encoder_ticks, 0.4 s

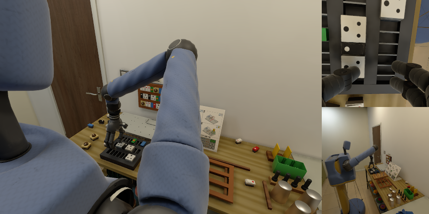R joints 115 -10 -117 99 -54 25 19, 577 279 87, -9 -1 -100, -100 -1 9, 51, tips 0 -37 176, 15 36 178, -15 37 178. Torso joints 691. Base. Camera -19 -268 738, 82 34 -45, 39 -92 2
3358,1931,721,3172,1433,2331,2268,51,0,-37,176,15,36,178,-15,37,178,691,0,0,2048

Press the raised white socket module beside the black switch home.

3339,1922,700,3156,1446,2324,2259,51,0,-38,176,15,36,178,-15,36,178,690,0,0,2048
